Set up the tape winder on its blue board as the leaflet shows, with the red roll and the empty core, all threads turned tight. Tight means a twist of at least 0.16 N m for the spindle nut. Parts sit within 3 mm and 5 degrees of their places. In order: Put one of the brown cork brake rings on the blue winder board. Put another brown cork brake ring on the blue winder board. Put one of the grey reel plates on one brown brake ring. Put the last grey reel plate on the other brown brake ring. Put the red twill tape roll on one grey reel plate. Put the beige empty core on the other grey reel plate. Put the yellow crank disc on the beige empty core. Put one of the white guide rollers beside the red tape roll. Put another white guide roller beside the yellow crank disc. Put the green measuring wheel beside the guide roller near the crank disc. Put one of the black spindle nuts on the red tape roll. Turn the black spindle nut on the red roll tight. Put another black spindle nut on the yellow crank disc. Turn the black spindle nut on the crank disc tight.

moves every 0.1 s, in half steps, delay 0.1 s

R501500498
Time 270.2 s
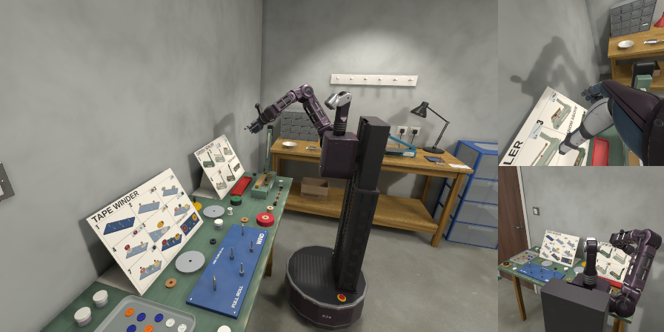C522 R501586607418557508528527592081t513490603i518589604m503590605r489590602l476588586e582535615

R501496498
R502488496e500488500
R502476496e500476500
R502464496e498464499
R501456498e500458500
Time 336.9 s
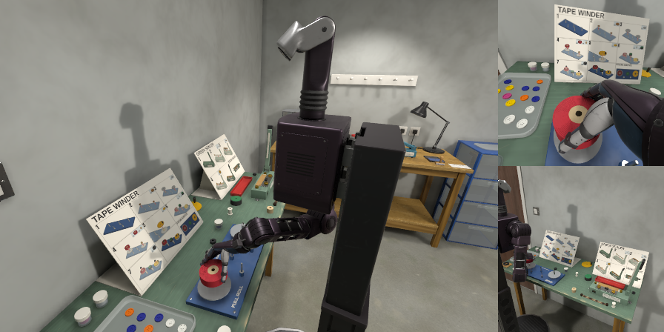C522 R475647391463583459426499567081t513490603i518587605m503585605r490582602l476590584e567623428

hold
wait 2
R499502502497500501500
R499506506493500506500
R500510509490500508500
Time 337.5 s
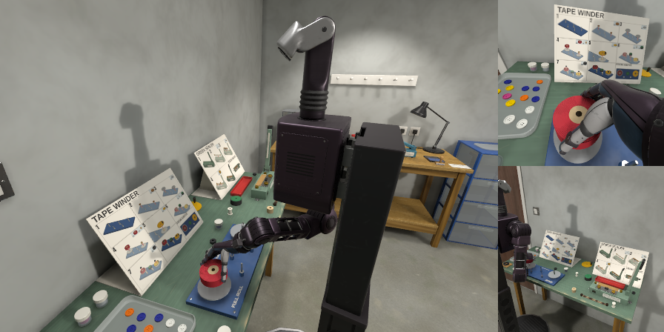C522 R475647392462583459426500567081t512490603i518587605m503585605r490583602l476590584e567624429

R499510506
R499512502
R498512499
R498512499
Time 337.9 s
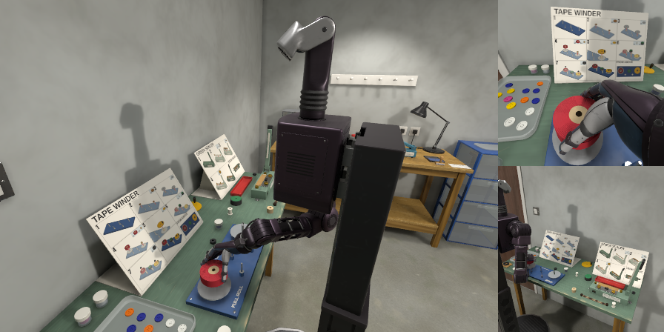C522 R475649393459579455426500567081t512490603i518587605m503585605r490583602l476590584e569623431

R500508500
hold
hold
hold
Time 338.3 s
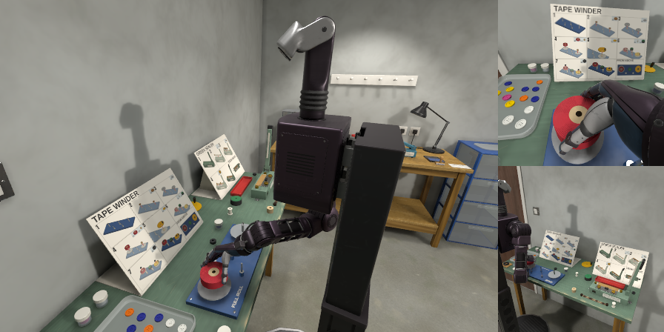C522 R476650393459579455426500567081t512490603i518587605m503585605r490583602l476590584e569623432

R499510497t501524504r501497501
R499520497
R498530499
R498534499
R498530499r501499500
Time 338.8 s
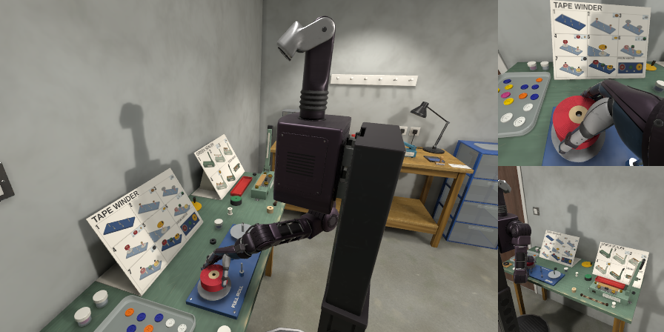C522 R475654393459579455426500567081t513490604i518587605m503585605r490582602l476590584e569623431

R499518497
R498508499
hold
hold
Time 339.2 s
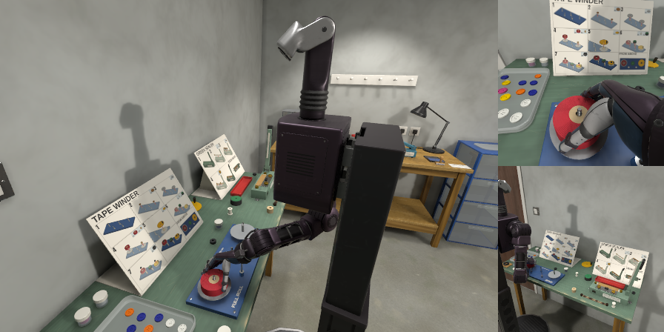C522 R475658393459579455426500567081t513491604i518587605m503585605r490583602l476590584e569623431

hold
Rt500511502i499495501m500496500
Rt500499500i500501500m500499500r500500501
Rt500498499i500502499m500502500r500502500l500502498
Rt500496498i500505498m500505500r500504500l500504497
Rt500494496i500511495m500512496r500514496l500508494
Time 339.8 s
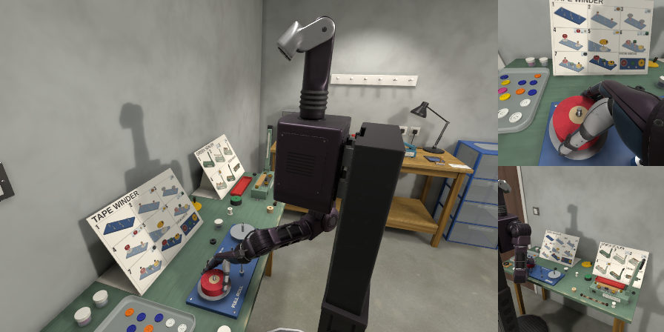C522 R475658393459579455426500567081t512487602i518587605m503585605r490583603l476590584e569623431

Rt499493496i500509495r500513496l500504497
Rt500497498i500508495m501507497l501500500
Ri500504497m501502499l500498501
Rt501501501l500499501
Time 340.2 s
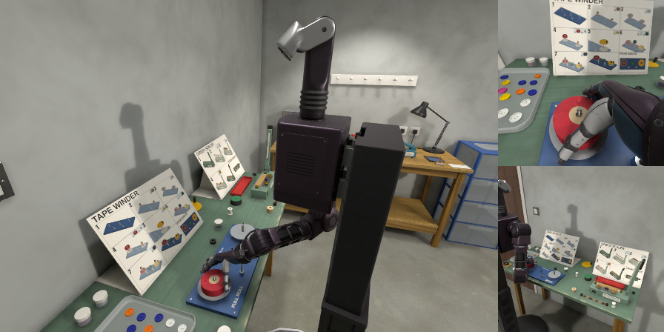C522 R475658393459579455426500567081t512481599i517593602m503597602r490597599l476595580e569623431

hold
hold
hold
hold
Rt500501500
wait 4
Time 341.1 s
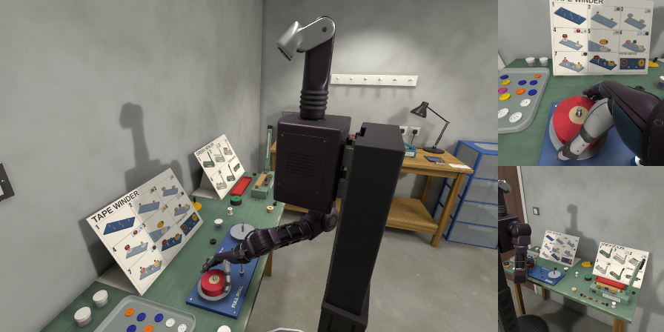C522 R475658393459579455426500567081t513483600i517594602m503597602r490597598l476594581e569623431

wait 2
R502494501500502500500
R507486508500504500500
R516472518501506498500e517496510
R523460531500510500500e526494516
R535454549500516500500
